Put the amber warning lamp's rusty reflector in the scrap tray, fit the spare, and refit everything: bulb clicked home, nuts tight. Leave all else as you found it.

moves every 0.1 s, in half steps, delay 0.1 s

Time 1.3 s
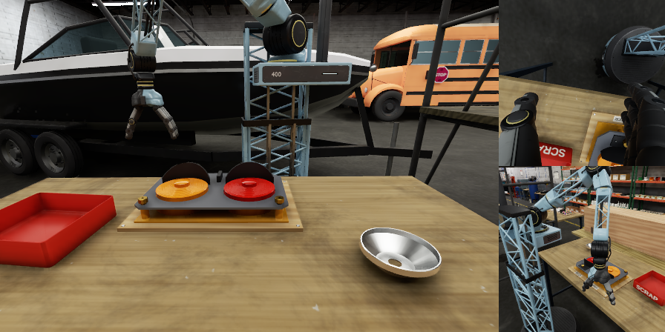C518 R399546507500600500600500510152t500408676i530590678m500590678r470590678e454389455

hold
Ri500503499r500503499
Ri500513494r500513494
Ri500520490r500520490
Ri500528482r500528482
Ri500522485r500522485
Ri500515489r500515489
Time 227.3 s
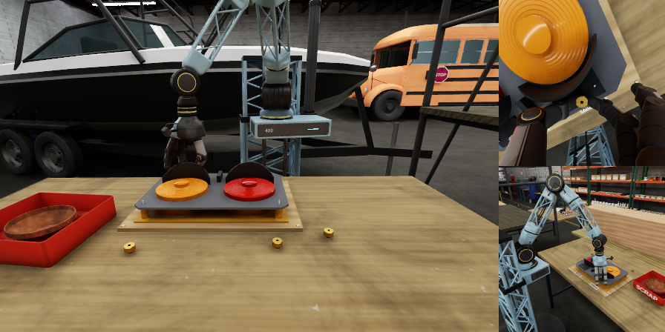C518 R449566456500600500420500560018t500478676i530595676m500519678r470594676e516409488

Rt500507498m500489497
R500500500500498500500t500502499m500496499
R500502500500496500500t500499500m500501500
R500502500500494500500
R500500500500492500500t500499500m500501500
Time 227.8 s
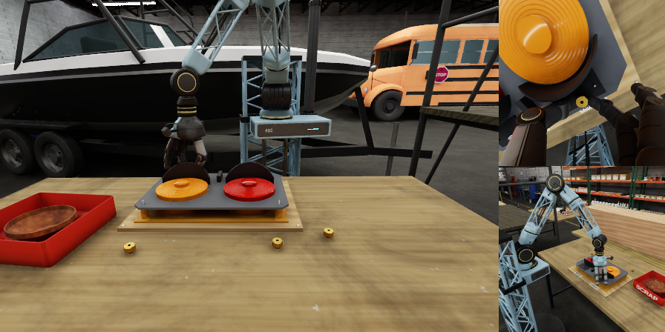C518 R449566456500600500419499559019t500478676i530595676m500520678r470594676e516409488

R500500500500482500500t500499500
R501500502500468500500t500497500i500502499m500503500r500502499
R500500500500462500500t500496500m500503500
R500500500500462500500t500497500
R500500500500462500500i500514493r500513493
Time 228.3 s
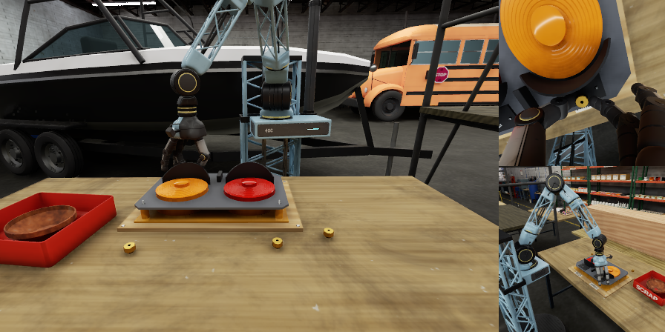C518 R449566456500600500409499541025t500475676i530596676m500523678r470595675e514408490

R501500497500462500500i500517491r500516491
R503498482500462500500i500516490r500521487
R509498464500464500500i500515489r500514491
R527500472500478500500i500513490r500510493
R539500491500492500500r500507495
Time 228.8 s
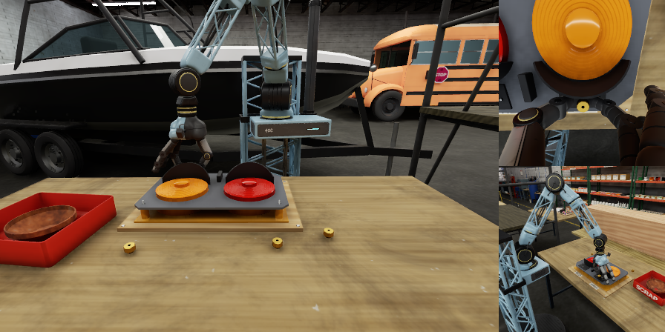C518 R449566452499600500400499506028t500473676i530614665m500525678r470616664e511407491

R516498511i500505496r500506495
R485500525i500502498
R478502537
R495500545
R517500541m500496499
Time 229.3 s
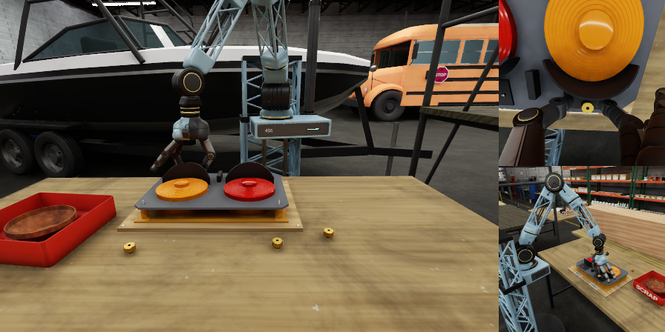C518 R451566454499600500400499502031t500473676i530624657m500528679r470624657e512406493

R527502533m500494498
R501500525m500491498
R465500516m500490498
R439502504m500496499
R438502493m500501500r500501500
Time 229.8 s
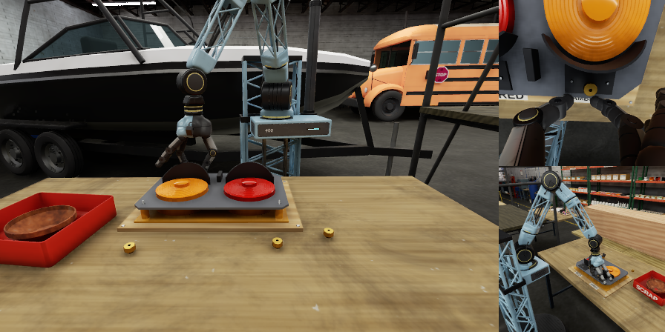C518 R451566462499600500400499503027t500473676i530624657m500524678r470624657e511404497

R475500482
R512498474500500500500m500502501
R519498461
R504500453
R483500459t500505499
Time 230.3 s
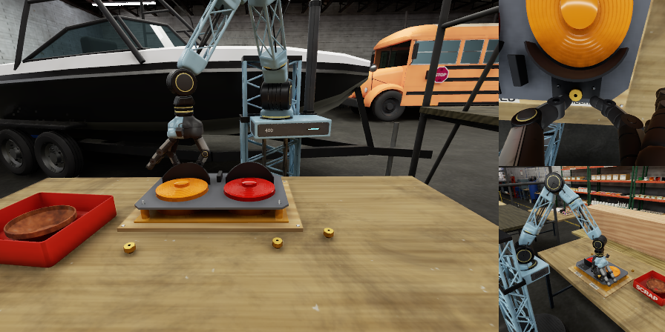C518 R446566457500600500400500502032t500469677i530624657m500525678r470625657e508407494

R473500467t500507498
R497500476t500509498
R534500487t500509498
R563498500t500504499
R562498507t500499500
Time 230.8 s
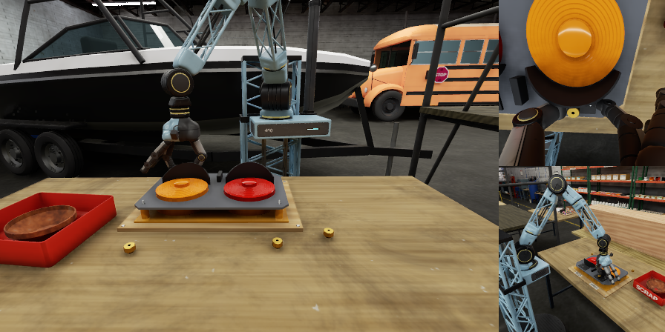C518 R446567450500600500400500503027t500474675i530624657m500525678r470625657e509409490

R525500518
R488500526
R479500536
R495500545m500498499
R517500541
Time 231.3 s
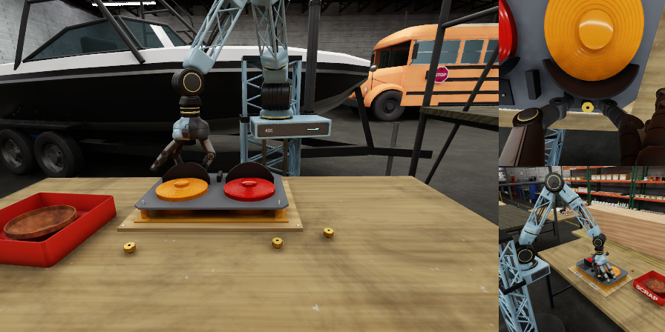C518 R451566454499600500400499502031t500474675i530624657m500528679r470625657e512406494

R527502533m500493498
R500500523m500491498
R464500514m500491498
R439502504m500496499
R438500493m500501500
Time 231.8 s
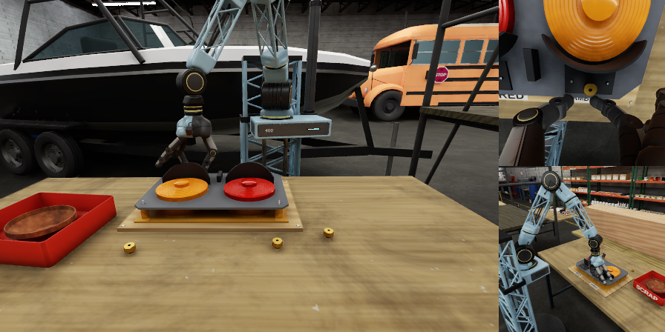C518 R451566462500600500400500503026t500473675i530624657m500523678r470625657e510404497

R475500482
R512500474
R519500461
R504500453t500503500
R481500457
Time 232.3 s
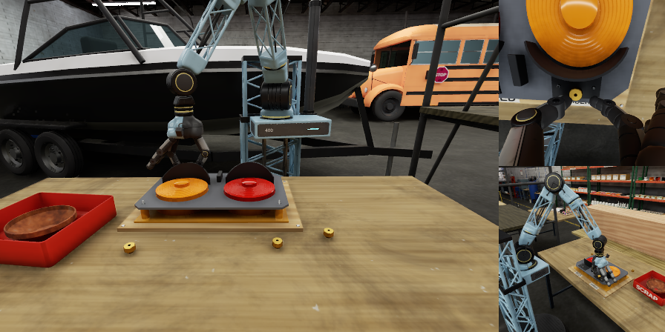C518 R446566458500600500400500502031t500469676i530624657m500524677r470625657e508407494

R473500467t500507499
R497502476
R534500487t500509498
R562498498t500504499
R562498507t500499500
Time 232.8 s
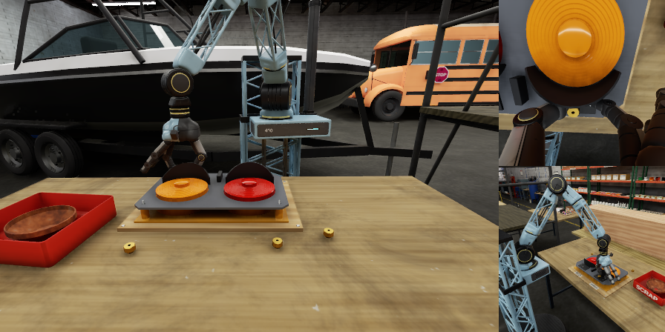C518 R446567450500600500400500503027t500474676i530624657m500524678r470625657e509409490

R526502520
R488500526
R480500537
R496500547m500499500
R517500541
